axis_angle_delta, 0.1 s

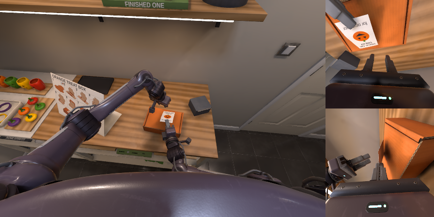R 466 -26 122, 96 16 -25, -24 -4 -97, 0. L 573 0 153, 28 -14 -95, 47 88 1, 32. Base. Head 0 56. Camera 127 -1 772, 56 0 -83, 0 -100 0

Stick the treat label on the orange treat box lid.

right position: -0.1 0.0 -0.3; rotation: -0.79 0.59 0.19 0.1; gripper: 0.0
left position: -0.5 -1.6 -0.3; rotation: -0.17 0.98 -0.04 0.5
base: 0.0 0.0 0.0
head: 0.1 0.0
